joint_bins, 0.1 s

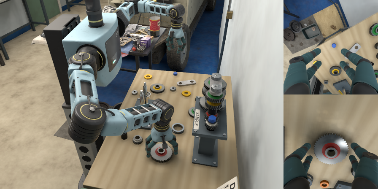R joints 85 72 -112 124 -106 70 38, 358 -280 26, -1 0 -100, -96 -28 1, 98, tips 19 -57 131, 19 57 131, -19 58 132, -19 -58 131. L joints 121 93 -120 123 -90 92 -3, 358 377 166, 0 0 -100, 84 -55 0, 48, tips 19 32 131, 19 -32 131, -19 -32 131, -19 32 131. Torso joints 731. Base. Camera 443 -957 828, -18 78 -60, 98 19 -5

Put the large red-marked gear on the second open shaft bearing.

127 127 128 127 128 128 128 203 128 128 128 128 127 128 128 128 128 128 129 128 128 128 128 128 128 128 128 112 128 128 128 128 128 128 128 128 128 128 128 128 128 128 128 128
